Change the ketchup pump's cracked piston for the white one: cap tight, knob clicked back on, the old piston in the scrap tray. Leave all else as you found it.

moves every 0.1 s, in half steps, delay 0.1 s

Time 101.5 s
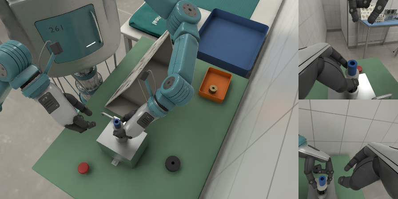C558 R462630317542589518540500408008t516530625i515564626m506544574e378637330 L476658323440576525539500592014t515473624i515433626m507455563e528623403

R549566527499522502500 L502532501
R536552520500518500500 L502516501
R524534512500512500500
R511516505
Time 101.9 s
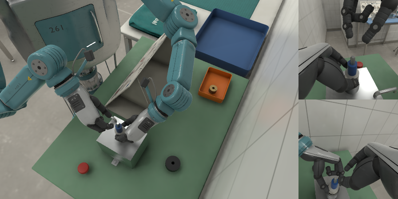C558 R472643322544589512526500403008t516530625i515564626m506544574e385644336 L477665323440576525539500592014t515473624i515433626m507455563e526627403

hold
hold
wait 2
L500504500
L500508500
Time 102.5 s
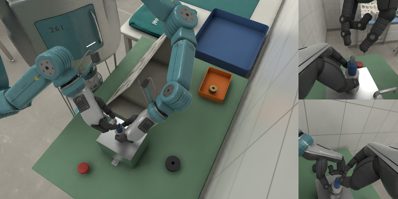C558 R473646322544589511524500403008t516530625i515564626m506544574e386645337 L477665323440576525539500592014t515473624i515433626m507455563e526627403

L500512500
L500510500
hold
L500502500
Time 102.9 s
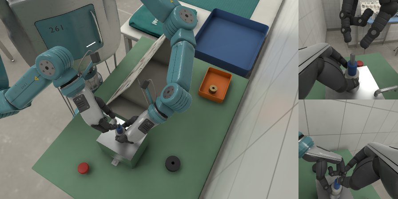C558 R473646322544589511524500403008t516530625i515564626m506544574e386645337 L477667323440576525539500592014t515473624i515433626m507455563e525627403

hold
hold
R503508503
R509518504
R511530505
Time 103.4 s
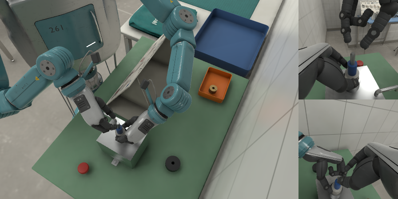C558 R473647323544589511524500403008t516530625i515564626m506544574e386645337 L477667323440576525539500592014t515473624i515433626m507455563e525628403

R512536503
R506532502 Lt502484496
R502524501
R500514500
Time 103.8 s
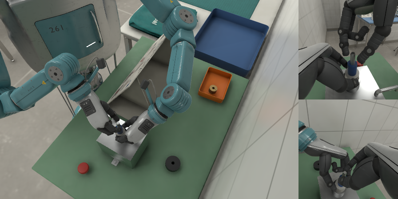C558 R475653323544589511524500403008t516530625i515564626m506544574e385648339 L477667323440576525539500592014t515473624i515433626m507455563e525628403

hold
hold
Rt499503500i500497500
Rt499505500i500495500
Ri500495500
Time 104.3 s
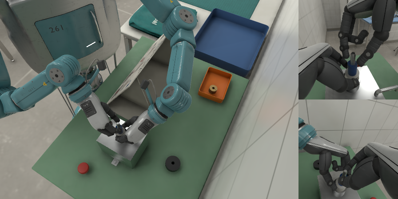C558 R475654323544589511524500403006t515531625i515563626m506544574e384649340 L477667323440576525539500592014t516473624i515433626m507455563e525628403

Rt500505500i501494500
Rt500505500i501494500
Rt500505500
Rt501505498i501495498
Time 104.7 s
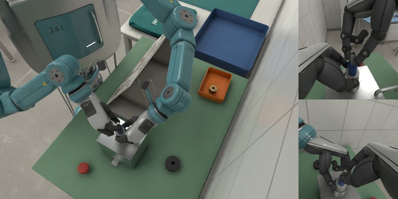C558 R475654323544589511524500403000t515536625i516558626m506544574e384649340 L477667323440576525539500592014t516473624i515433626m507455563e525628403

Rt501509496i501491496m500500497
R500498500t501513494i502486494
R500488500i502487495m500500497
R500474500t502513496m500500497
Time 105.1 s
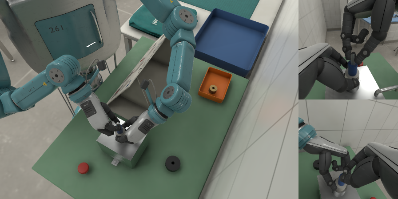C558 R475654323544589511524500403000t515537624i516556625m506544572e384649340 L477667323440576525539500592014t516473624i515433626m507455563e525628403

R500458500m500500497e515478483
R500444500m500500497e518468478
R500438500e514456469
R500440500m500500497e512452470
